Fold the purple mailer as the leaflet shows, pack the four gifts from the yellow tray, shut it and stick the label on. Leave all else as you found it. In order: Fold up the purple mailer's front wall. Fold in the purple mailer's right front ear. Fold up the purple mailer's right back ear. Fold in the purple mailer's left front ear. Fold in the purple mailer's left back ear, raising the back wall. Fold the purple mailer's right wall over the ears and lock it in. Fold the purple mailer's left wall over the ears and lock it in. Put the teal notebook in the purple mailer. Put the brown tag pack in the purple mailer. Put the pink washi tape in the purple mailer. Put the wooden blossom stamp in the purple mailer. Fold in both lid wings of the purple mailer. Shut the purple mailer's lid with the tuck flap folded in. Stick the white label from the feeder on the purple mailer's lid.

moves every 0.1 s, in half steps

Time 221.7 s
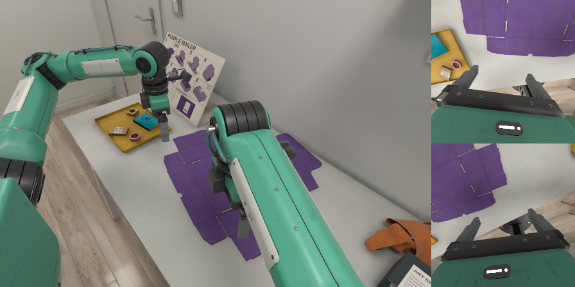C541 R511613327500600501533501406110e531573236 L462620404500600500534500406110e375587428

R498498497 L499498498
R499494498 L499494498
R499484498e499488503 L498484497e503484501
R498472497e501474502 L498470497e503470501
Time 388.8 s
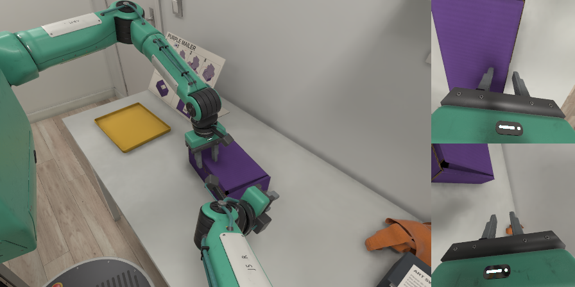C541 R538628345564546562540412524030e517562227 L498644390503600501414503449044e434558453

L496526499495500509500
L497522500497500503500
L496514502
hold
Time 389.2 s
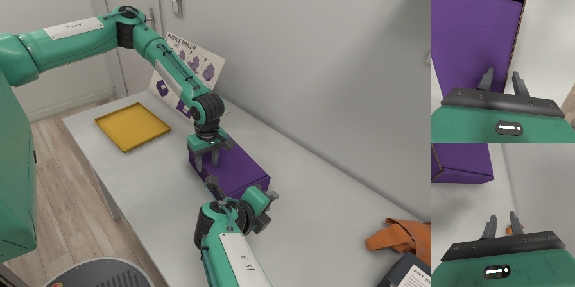C541 R538628345564546562540412524030e517562227 L497647390500600499414500449044e435562453

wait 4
R497498503
hold
hold
hold
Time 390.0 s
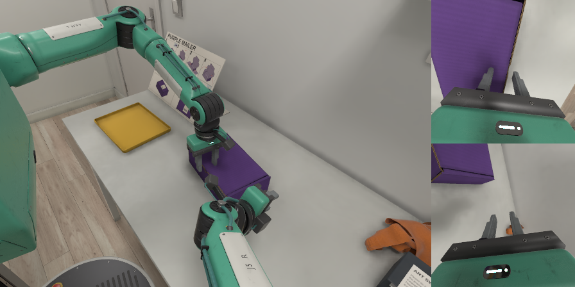C541 R538628345564546562540412524030e517562228 L497648390500600500414500449044e435562453

R521504478496504499500 L496480502500498500472e503488497
R549508455494506498500 L498456506500496500500e497472500
R568510437493508496500e473518446 L503452521500488500500
R580514424491512495500e471516447 L506466539501478498500
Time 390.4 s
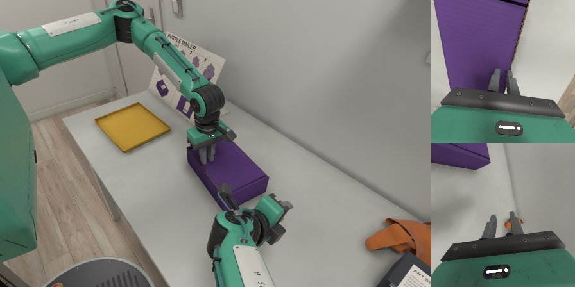C541 R548630336567547557540412526030e513563220 L498641392500600500416500445016e433557454

R585516420490512497500 L511478564500466497500
R586514423490512497500 L516486584501456496500
R584514425491512495500 L519488592501452496500
R584514422491512495500e482514475 L519486589501452496500
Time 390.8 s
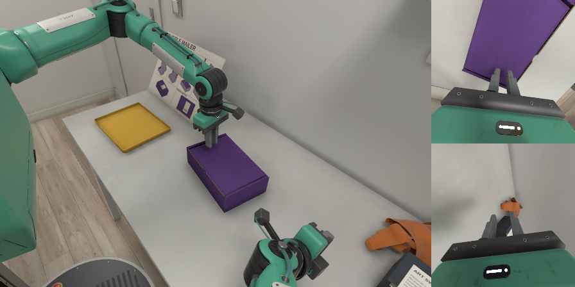C541 R567634319573549547540413528030e508564212 L502637409503600501437502422016e426556460

R584516419490514497500 L517488579503458497500
R584516419493512496500 L513490566501466498500e488498508
R575518417494508498500 L506494536501480498500e495494503
R566524412496506499500 L500498513
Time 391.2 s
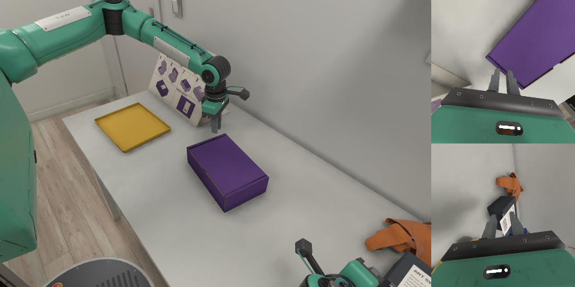C541 R586639300578550538541414530030e504565207 L505635423504600502459504409016e422555462

R553524419 L497498500
R540520434
R520508464
R503502490
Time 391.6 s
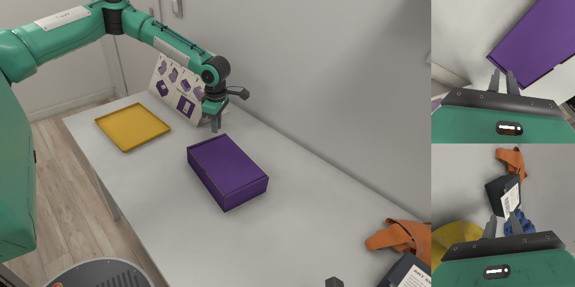C541 R595643286578551537541414531030e501567203 L505635423504600503459504409016e422555462

hold
hold
hold
R497496500
R497494500
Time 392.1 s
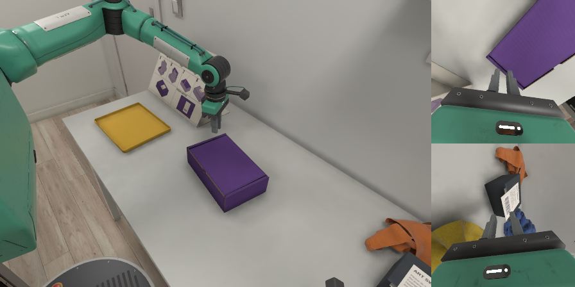C541 R595643286578550537541414531030e501567203 L505635423504600503459504409016e422555462

hold
hold
hold
R510504506501498498500
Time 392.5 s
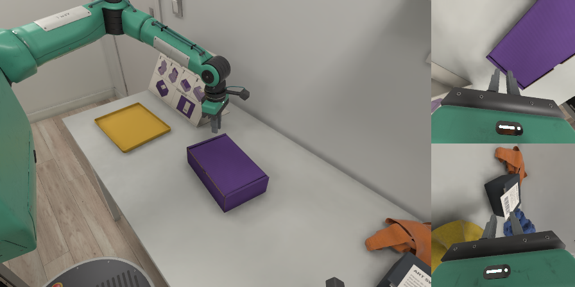C541 R596643286578550537541414530030e501567203 L505635423504600503459504409016e422555462

R524512515503498497500
R526512516
R521504515
R518498515
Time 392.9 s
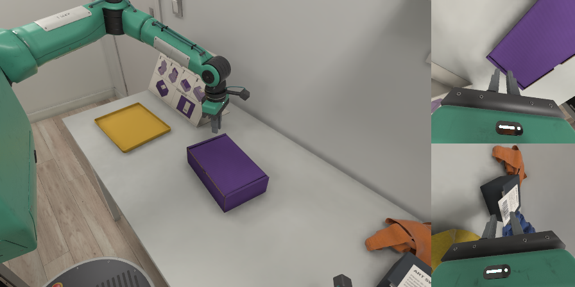C541 R602646290578549538540413530030e505569208 L505635423504600503459504409016e422555462

R517498514
R509498508
hold
hold
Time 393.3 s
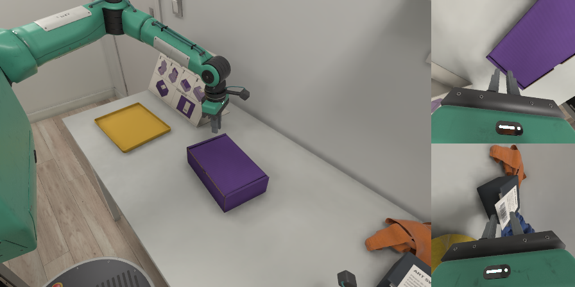C541 R604646291578549538540413530030e507570210 L505635423504600503459504409016e422555462

R497492503500500497470
R497488503
R499490502500500500500
hold
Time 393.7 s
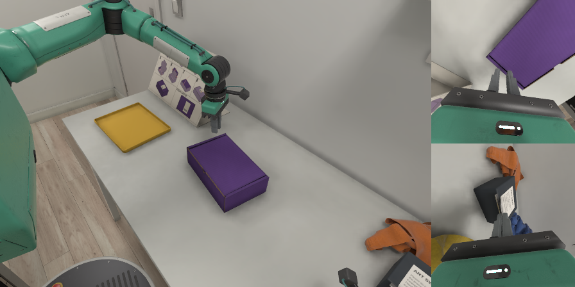C541 R604644292579548538539413530000e507569210 L505635423504600503459504409016e422555462

hold
hold
hold
hold
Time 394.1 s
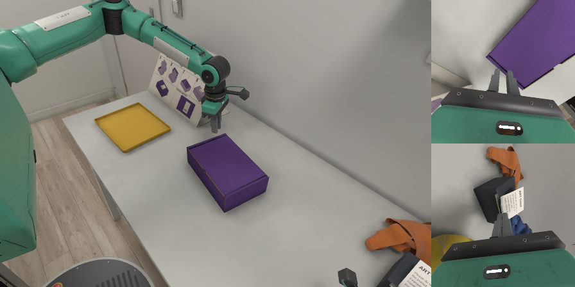C541 R604644292579548538538412530000e506570210 L505635423504600503459504409016e422555462

R500490503
R506474505e509476511
R509454511501500498500e511472512
R511444512
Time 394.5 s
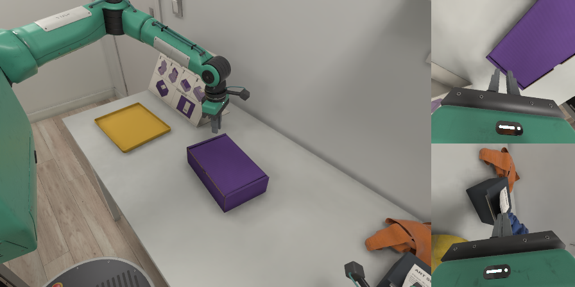C541 R606637293579547539538412529000e507566211 L505635423504600503459504409016e422555462

R511436512501500498500
R507428511501500498500
R496428515e497478497
R479438524e494492492
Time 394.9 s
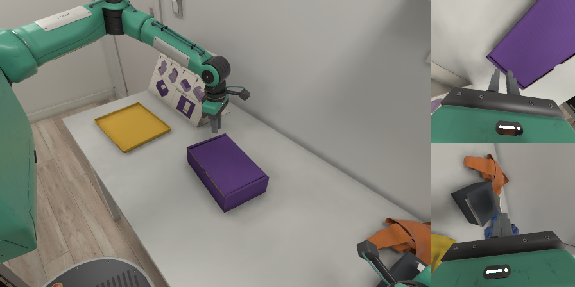C541 R607623296580547539538412528000e506559210 L505635423504600503459504409016e422555462

R454462545500502500500
R433484564
R419498578498502499500
R411500584500504500500
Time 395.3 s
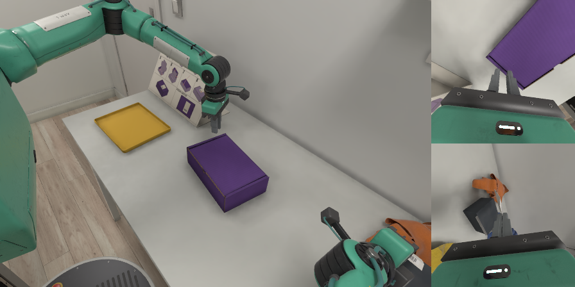C541 R592620311580547537538412528000e507560211 L505635423504600503459504409016e422555462

R407502586500504500500
R407502586e535500558
R409502586500502500500
R409500586500502500500
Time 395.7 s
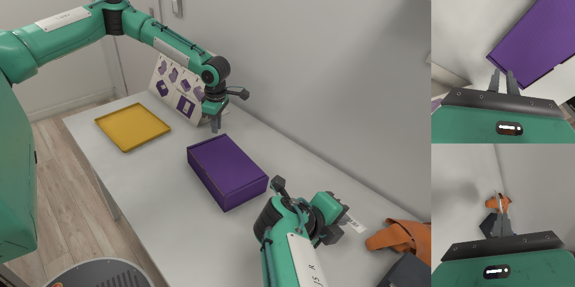C541 R572620330581546535539412527000e514561222 L505635423504600503459504409016e422555462

R408502584498502499500e540504583
R409504583498504499500e539506596
R409502586e536508606
R409502586499502502500e531510610
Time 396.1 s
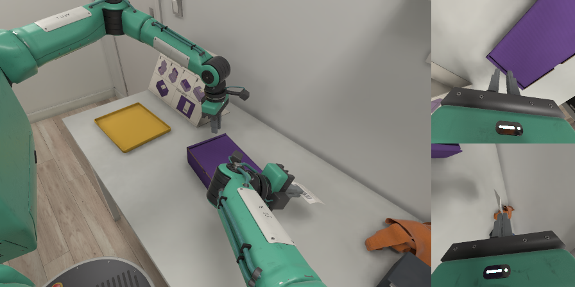C541 R552621349582546534539412526000e522562242 L505635423504600503459504409016e422555462

R411500584500504500500e524514620
R408502584e517522622
R408502584500502500500e511518627
R411502584
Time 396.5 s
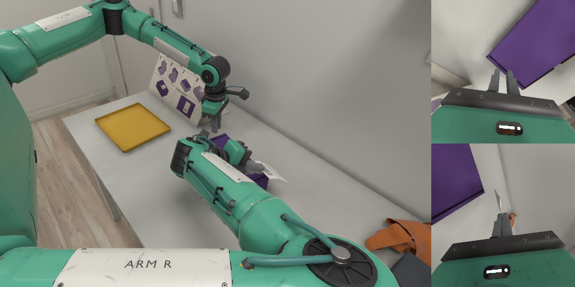C541 R531622368583546532540412525000e526565268 L505635423504600503459504409016e422555462

R411502584498502499500e490510633 Le505502497
R410504581498504499500e482508634
R422502573e474518614
R437506559500502500500e476524584
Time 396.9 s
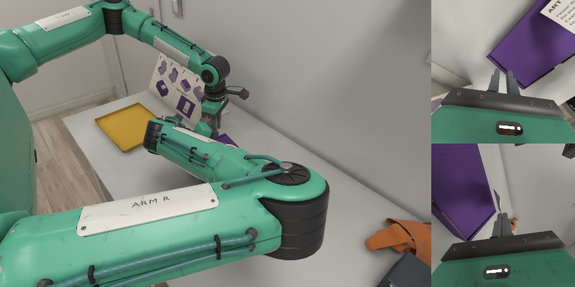C541 R513623385584546530540412524000e522568296 L505635423504600503459504409016e422554462

R459522533e483526551
R480534512e491526524
R494526500e498518506
Re499506502
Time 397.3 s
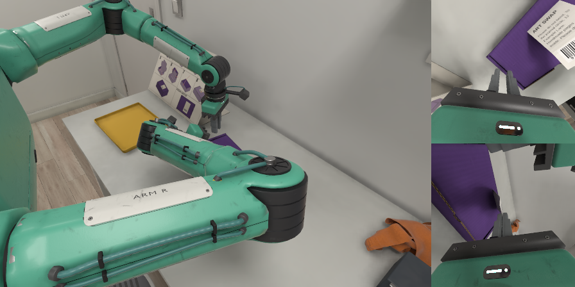C541 R509629389584546529540412524000e519573304 L505636423504600503459504409016e422554462

hold
hold
hold
hold
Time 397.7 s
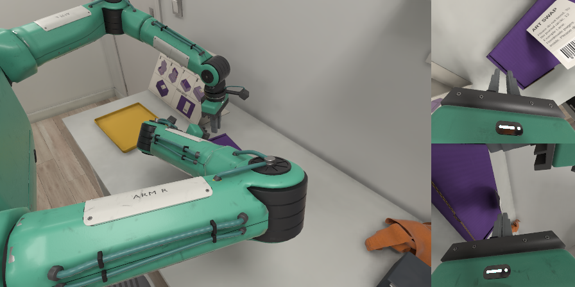C541 R509629389584546529540412524000e519573304 L505635423504600503459504409016e422554462

R501498496
R501500496
R501500496
hold
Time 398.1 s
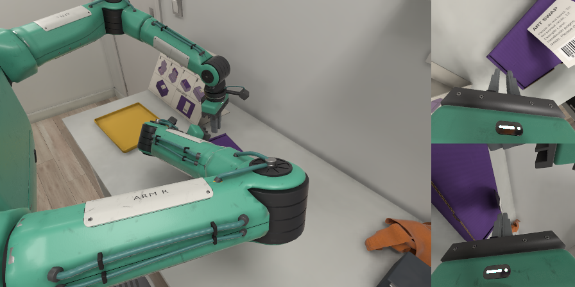C541 R510629388584546529540412524000e520573303 L505635423504600503459504409016e422554462

hold
hold
R489504504
R481514507 L502498494
R480524502 L515500473
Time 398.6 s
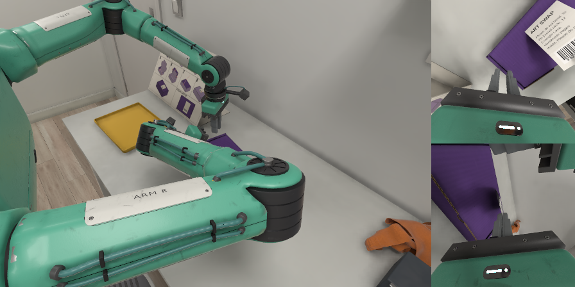C541 R508631389583546530540412524000e519575305 L505635423504600503459504409016e422554462

R485530493 L531504448
R488534487 L545506428
R488532487e496518505 L550508419498498499500e566512446
R488528493e495514506 L550516419e562514442
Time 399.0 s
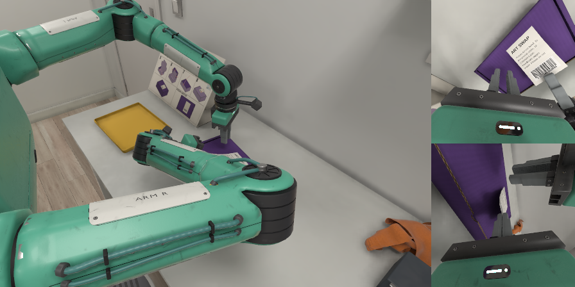C541 R505638388584546530540412524000e518580307 L514637409504600502459504409016e434556453

R490524494 L545524428e559520442
R494514495 L532530446
L521530466
L509530484
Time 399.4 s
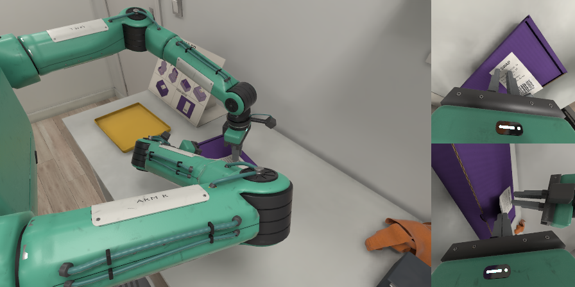C541 R504641387584546530540412524000e517582307 L522644397504600502460503409016e444561444

L500532494
L497520500
hold
hold
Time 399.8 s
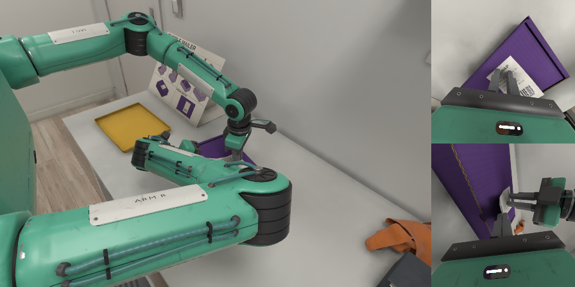C541 R504641387584546530540412524000e517582307 L522647396505600502460503409016e444563443

R498500499500500500512
hold
hold
hold
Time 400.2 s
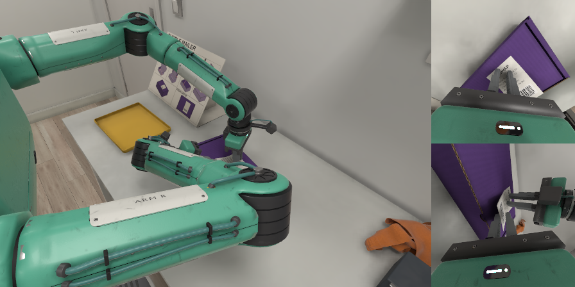C541 R504641387584546530540412524012e517582307 L522647396505600501460503409016e444563443

R490496494
R470490483
R455480473
R455468470
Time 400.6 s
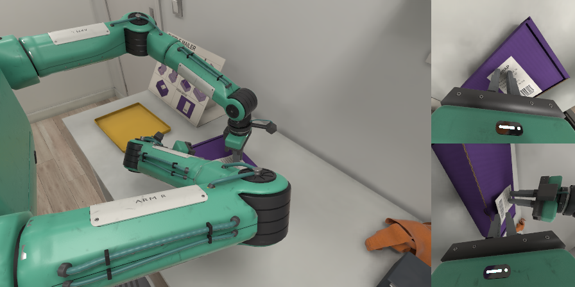C541 R498639384584546530540412524012e517583308 L522647396505600501460503409016e444563443

R477464465499500502500e507480488 L497502500
R509466455496500505500e521466460 L496486499
R535470443495500509500 L485478493
R551470430494500510500 L469482481
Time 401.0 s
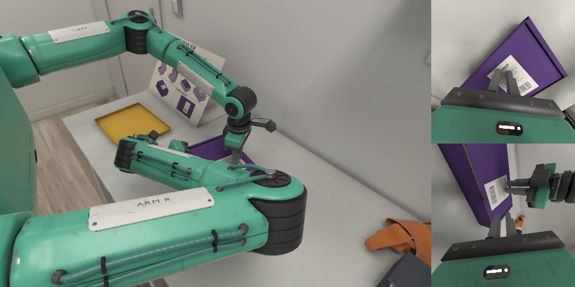C541 R499632374582550529544414526012e521577299 L521645396505600502460503409016e444561444

R562468424494500510500 L464492478
R563470422494500510500e524450379 L467502480
R559474430494500510500 L478514486
R553476437495502509500 L488526495
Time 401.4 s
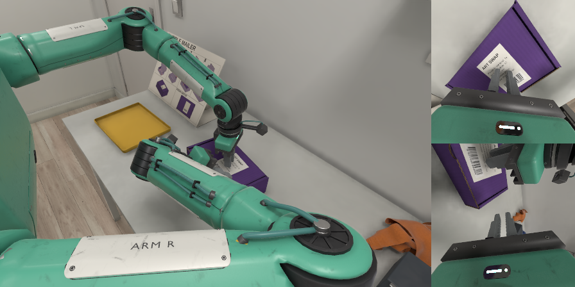C541 R513626358577558527550419531012e526567274 L515645392505600502460504409016e442561445

R537482456496502507500 L496514499
R517490480 L496484499
L487476494
L472480487e493480505
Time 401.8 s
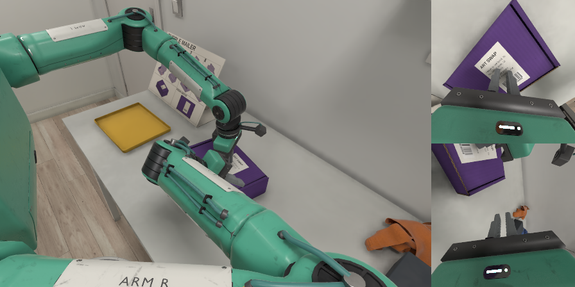C541 R518624352575561525553421531012e526564263 L514644391505600502460504409016e442560446

Re502496501 L463496479
L466504479
L478514486
L488528495
